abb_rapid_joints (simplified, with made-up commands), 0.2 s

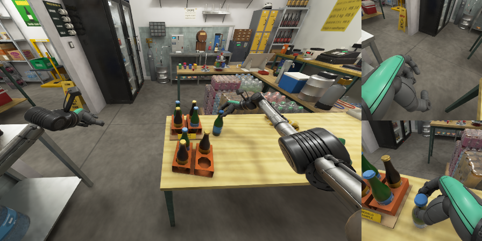R joints 67 23 -27 25 74 -57 -9, 708 -274 167, 1 58 -82, 100 -3 -1, 22, tips 15 29 124, 24 63 125, 6 69 124, -9 40 61, -21 40 54. L joints 16 54 -5 111 34 -65 85, 562 351 249, 48 -43 -76, -66 -75 0, 25, tips 17 -19 106, 17 -75 107, 6 -44 74, -10 -40 66, -21 -39 59. Torso joints 342. Base. Camera 105 -3 592, 79 -3 -61, -4 -100 0
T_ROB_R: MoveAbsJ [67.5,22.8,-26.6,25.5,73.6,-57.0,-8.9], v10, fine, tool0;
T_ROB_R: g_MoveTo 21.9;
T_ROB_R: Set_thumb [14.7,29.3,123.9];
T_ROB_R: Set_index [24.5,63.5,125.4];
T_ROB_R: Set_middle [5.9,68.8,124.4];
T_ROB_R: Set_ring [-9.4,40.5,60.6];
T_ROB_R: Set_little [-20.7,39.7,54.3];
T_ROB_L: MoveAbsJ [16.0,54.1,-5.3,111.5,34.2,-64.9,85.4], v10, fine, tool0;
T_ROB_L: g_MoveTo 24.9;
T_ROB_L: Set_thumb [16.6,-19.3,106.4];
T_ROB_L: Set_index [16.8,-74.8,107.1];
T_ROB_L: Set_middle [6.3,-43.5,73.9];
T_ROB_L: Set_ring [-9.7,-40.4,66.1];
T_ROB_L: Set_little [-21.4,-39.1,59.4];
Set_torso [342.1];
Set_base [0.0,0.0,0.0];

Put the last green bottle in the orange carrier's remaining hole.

T_ROB_R: MoveAbsJ [65.6,25.0,-27.1,32.3,72.2,-58.0,-3.2], v150, fine, tool0;
T_ROB_R: g_MoveTo 6.9;
T_ROB_R: Set_thumb [17.9,52.4,115.8];
T_ROB_R: Set_index [22.0,49.3,120.8];
T_ROB_R: Set_middle [5.5,58.1,120.8];
T_ROB_R: Set_ring [-10.0,40.4,58.3];
T_ROB_R: Set_little [-20.6,39.7,52.5];
T_ROB_L: MoveAbsJ [15.7,54.3,-5.1,111.7,34.2,-64.9,85.5], v10, fine, tool0;
T_ROB_L: g_MoveTo 25.5;
T_ROB_L: Set_thumb [16.0,-18.8,106.0];
T_ROB_L: Set_index [16.8,-75.6,107.1];
T_ROB_L: Set_middle [6.3,-43.6,73.7];
T_ROB_L: Set_ring [-9.7,-40.4,66.2];
T_ROB_L: Set_little [-20.8,-39.5,58.6];
Set_base [0.1,-0.1,0.0];
